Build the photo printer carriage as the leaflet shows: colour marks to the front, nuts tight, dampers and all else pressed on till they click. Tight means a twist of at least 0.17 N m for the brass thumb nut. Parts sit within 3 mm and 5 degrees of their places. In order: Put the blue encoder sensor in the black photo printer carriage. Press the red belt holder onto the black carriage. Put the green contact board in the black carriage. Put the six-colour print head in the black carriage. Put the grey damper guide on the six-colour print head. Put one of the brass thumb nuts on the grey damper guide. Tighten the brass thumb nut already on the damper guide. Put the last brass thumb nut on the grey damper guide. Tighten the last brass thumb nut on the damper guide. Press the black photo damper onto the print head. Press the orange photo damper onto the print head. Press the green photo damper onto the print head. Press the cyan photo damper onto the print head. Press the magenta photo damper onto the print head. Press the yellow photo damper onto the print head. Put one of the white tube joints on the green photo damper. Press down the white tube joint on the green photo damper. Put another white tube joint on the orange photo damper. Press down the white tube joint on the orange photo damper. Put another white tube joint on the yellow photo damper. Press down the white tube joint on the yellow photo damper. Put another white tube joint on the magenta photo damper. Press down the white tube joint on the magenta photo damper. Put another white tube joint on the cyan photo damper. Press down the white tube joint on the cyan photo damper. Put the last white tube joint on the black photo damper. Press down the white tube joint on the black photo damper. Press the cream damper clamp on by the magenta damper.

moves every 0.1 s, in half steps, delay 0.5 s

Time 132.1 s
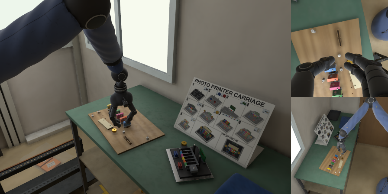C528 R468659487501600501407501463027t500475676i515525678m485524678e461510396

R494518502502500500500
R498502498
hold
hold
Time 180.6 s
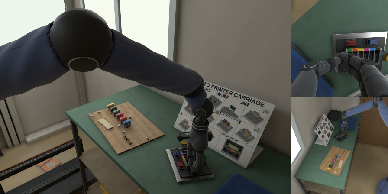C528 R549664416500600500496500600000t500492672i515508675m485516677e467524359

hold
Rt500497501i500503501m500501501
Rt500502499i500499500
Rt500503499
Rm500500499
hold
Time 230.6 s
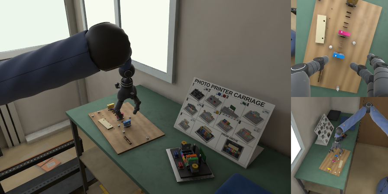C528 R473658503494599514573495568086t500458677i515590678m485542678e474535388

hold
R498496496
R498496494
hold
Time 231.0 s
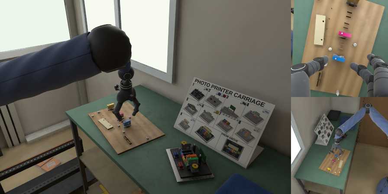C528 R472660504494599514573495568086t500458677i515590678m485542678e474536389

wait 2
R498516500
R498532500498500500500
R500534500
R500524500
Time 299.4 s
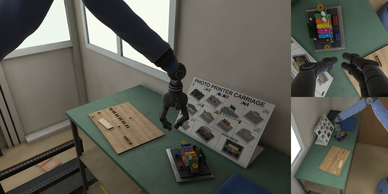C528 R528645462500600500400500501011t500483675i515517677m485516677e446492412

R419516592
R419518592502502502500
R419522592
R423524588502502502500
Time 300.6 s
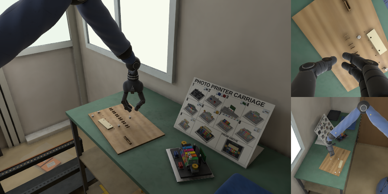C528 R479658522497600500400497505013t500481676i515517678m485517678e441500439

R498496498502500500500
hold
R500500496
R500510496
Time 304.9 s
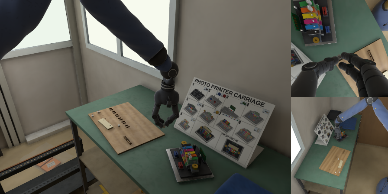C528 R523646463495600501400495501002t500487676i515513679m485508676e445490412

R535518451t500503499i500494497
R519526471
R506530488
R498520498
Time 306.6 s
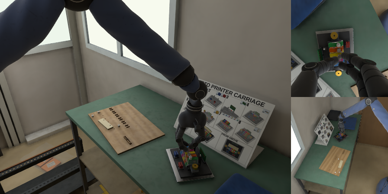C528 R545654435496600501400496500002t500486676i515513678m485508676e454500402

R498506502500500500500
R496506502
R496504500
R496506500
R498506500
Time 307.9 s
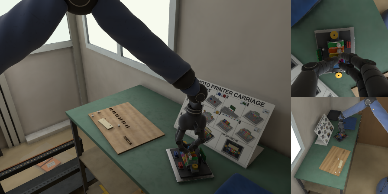C528 R545657435496600501400496499002t500486676i515512677m485508677e456503402

R496494500t500496500i500503500m500504500
R498486500t500495500i500504500m500505500
R498478500t500488500i500512500m500515501
R496474500t500481500i500519500m500522501
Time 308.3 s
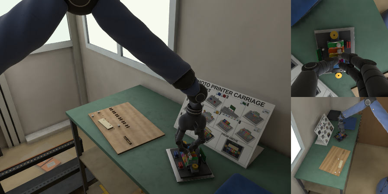C528 R545657435496600501400496499003t500486676i515514678m485508677e456503402

R496474500m500520501
R498480500
hold
hold
hold
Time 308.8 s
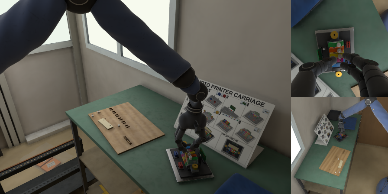C528 R545655435496600501400496499016t500479676i515519678m485515677e455501402

R516496502500500498500
R532494505498500496500
R538494507498500494500
R534496507498500494500
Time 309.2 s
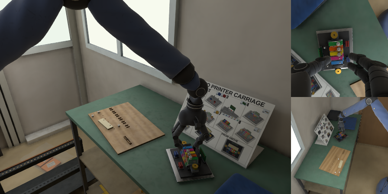C528 R545652435496600501400496499049t500464676i515535678m485535678e454499402

R520500505
R504506502
R496506500
R492506500
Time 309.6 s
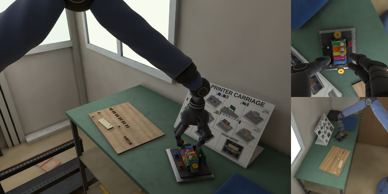C528 R549652436497600501400497499049t500463676i515535678m485535678e455501403

R492510500i500501501
R494514500
R496512500i500503501
Ri500504502
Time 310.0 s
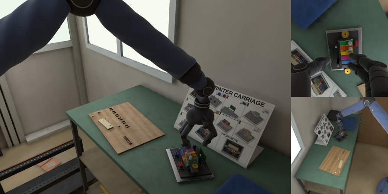C528 R554652437499600500400499499049t500463676i515535678m485535678e456504405

Ri500505502
Ri500506503
R496504502t500503500i500500502m500496500
R492488504t500511500i500491502m500488500
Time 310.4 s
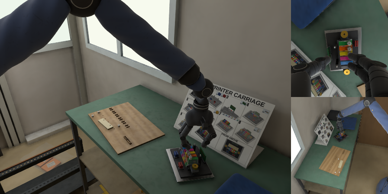C528 R553653436499600500400499499048t500463676i515533677m485535678e457504405

R484468508t500511500i500490501
R461460523t500511500i500488500m500488500e480472513
R433464542t500502500i500498500m500498500
R412476557500502500500t500508497i500493498m500493498
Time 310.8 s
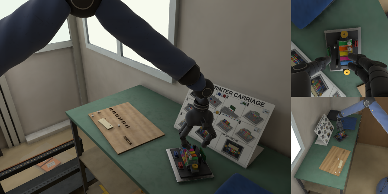C528 R553654436499600500400499499048t500463676i515533676m485535678e457505405

R402486565t500504500i500496500m500496500
R398492571t500503501
R398494571t500501502
R396496571502502504500t500506498i500494498m500495498
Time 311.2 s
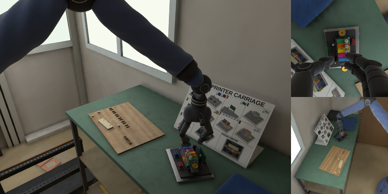C528 R549649439499600500400499499026t500475676i515523678m485523678e453499406

R396496569t500501500i500499500m500499500
R398498569e483492528
R396500571m500502501
R396502571500502502500
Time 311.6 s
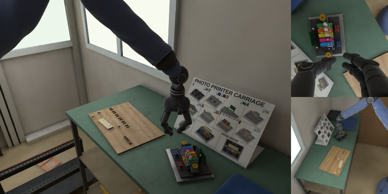C528 R529646453500600500400500500016t500480676i515518678m485518678e445489409

R396504569
R396504569
R398506567502502504500e497510534
R398508569
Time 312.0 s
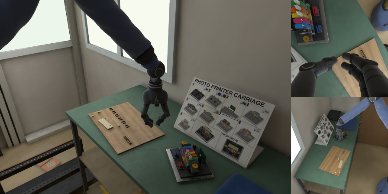C528 R507646469499600500400499501012t500482676i515516678m485516678e439484412

R398508569
R396510569
R396512567502502502500
R398514567e501526552
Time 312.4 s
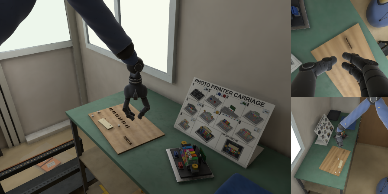C528 R484647485499600500400499502013t500481676i515517678m485517678e435482417

R398516569e498528558
R400518565500500502500e500534560
R402522563502502504500e502538560
R412526557
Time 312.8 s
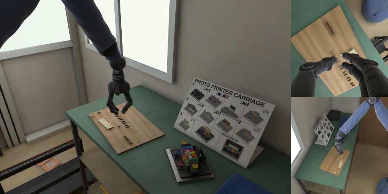C528 R462649501498600500400498503013t500481676i515517678m485517678e433483425

R423526550
R437530540
R451534531
R469536517
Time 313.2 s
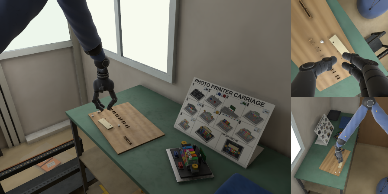C528 R439653516497600500400497503013t500481676i515517678m485517678e431487436

R486532506e509534528
R496518500e505522518
hold
hold
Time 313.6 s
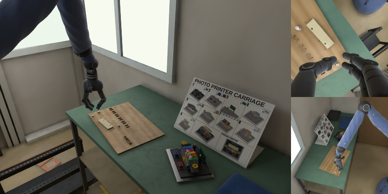C528 R422660528496600501400496504013t500481676i515517678m485517678e431494448

R498496496
hold
hold
R500496496
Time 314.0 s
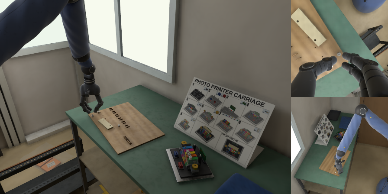C528 R418667531496600501400496504013t500481676i515517678m485517678e432500453

R500496494
hold
hold
hold
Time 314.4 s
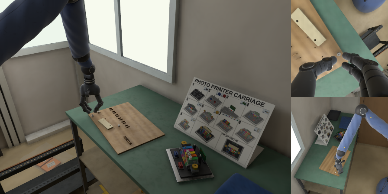C528 R418667531496600501400496504013t500481676i515517678m485517678e432500453

R500512498
R500524498498502500500
R500526498
R500520498500500500500
R498508496
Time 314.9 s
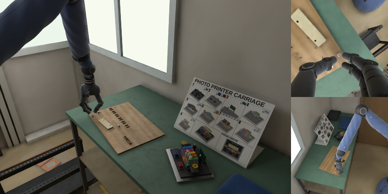C528 R418667531496600501400496504013t500481676i515517678m485517678e432500453

hold
hold
hold
R500500498t500503500i500496500m500496500
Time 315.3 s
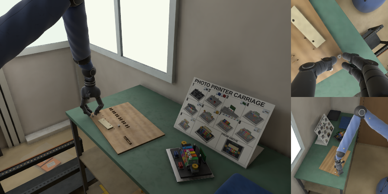C528 R419672531496600500400496505013t500481676i515517678m485517678e433503455

R498502498t500504500
R498502498t500504500i500495500m500495500
Rt500504500i500495500m500495500
Rt500499500i500499500m500495500
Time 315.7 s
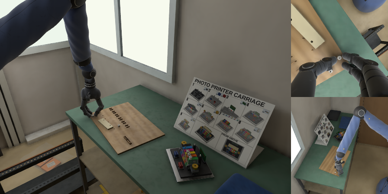C528 R418673531496600501400496505013t500481676i515517678m485517678e434504456

Ri500501500m500495500
Rt500501500i500498499m500500499
R498502498t500504499i500495499m500499499
R498498498t500505499i500495498m500499499
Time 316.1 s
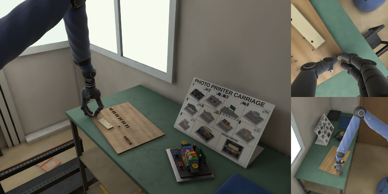C528 R419673531496600501400496505006t500484676i515513678m485513678e433504456

R500480496
R504458492e494478484
R523442481t500503499i500496499e493464470
R543438465t500501499i500497499m500501500e499460456
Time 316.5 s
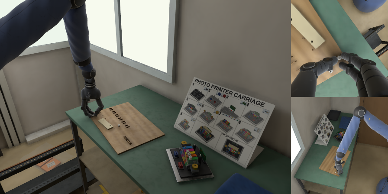C528 R419673531496600501400496505004t500484676i515513678m485509677e433504456

R565442450500498500500e506462446
R582452438t500501500i500496499e508466442
R590460433t500502500e508472444
R592466431e507476448
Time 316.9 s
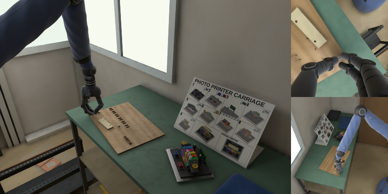C528 R420668530496600501400496505002t500486676i515512678m485508677e433501454

R594470431500498500500e507482452
R594474429e507486458
R596476427
R596478427498498500500
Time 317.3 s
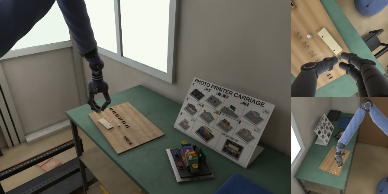C528 R435657518496600501400496504003t500485676i515512678m485509677e433491440

R596482429
R596484429
R596484427e511504480
R596486427500498498500
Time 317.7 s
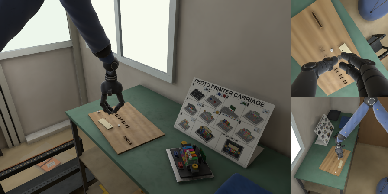C528 R456651503495600501400495503003t500485677i515512678m485509677e433485427

R596488427
R596490427
R598492427
R596494427498498498500
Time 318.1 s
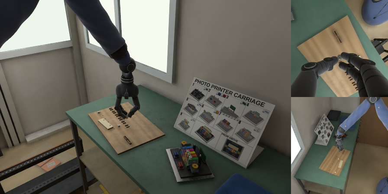C528 R477648488494600501400494502003t500485677i515512678m485509677e436483418

R594494429
R594496429
R594500431500500500500
R592502433500498500500
